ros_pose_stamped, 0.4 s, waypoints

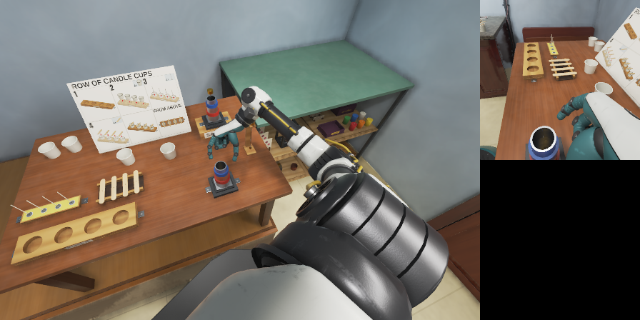R 414 -337 154, -32 44 -84, 81 59 0, 46, tips 12 5 124, 21 88 125, 6 45 63, -10 43 56, -22 41 51. Base. Head -45 52. Camera 44 -59 721, 44 -43 -79, -70 -71 0
pose: {position: {x: 0.4141, y: -0.3375, z: 0.1539}, orientation: {x: -0.435, y: -0.854, z: -0.129, w: 0.253}}
gripper: {position: 0.0461}
thumb: {thumb_x: 0.0120, thumb_y: 0.0053, thumb_z: 0.1244}
index: {index_x: 0.0206, index_y: 0.0878, index_z: 0.1254}
middle: {middle_x: 0.0063, middle_y: 0.0449, middle_z: 0.0627}
ring: {ring_x: -0.0100, ring_y: 0.0433, ring_z: 0.0559}
little: {little_x: -0.0219, little_y: 0.0414, little_z: 0.0508}
base: {forward: 0.0000, left: 0.0000, turn_left: 0.000}
head: {pan: -0.780, tilt: 0.904}

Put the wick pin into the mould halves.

pose: {position: {x: 0.4346, y: -0.4426, z: 0.2072}, orientation: {x: -0.323, y: -0.938, z: -0.041, w: 0.118}}
gripper: {position: 0.0457}
thumb: {thumb_x: 0.0115, thumb_y: 0.0047, thumb_z: 0.1245}
index: {index_x: 0.0200, index_y: 0.0879, index_z: 0.1254}
ring: {ring_x: -0.0101, ring_y: 0.0435, ring_z: 0.0557}
little: {little_x: -0.0215, little_y: 0.0414, little_z: 0.0508}
